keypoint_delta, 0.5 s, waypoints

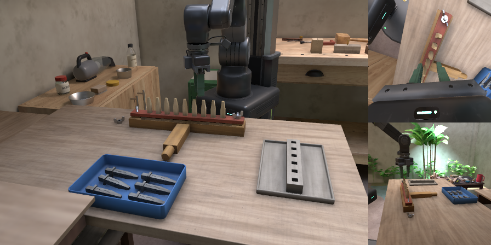R 35 328 965, 0 100 -1, 18 -1 -98, 36. Base. Camera 469, -2 41 91, 100 4 0

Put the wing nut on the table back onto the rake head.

R311501551474499492522500513 B500500500
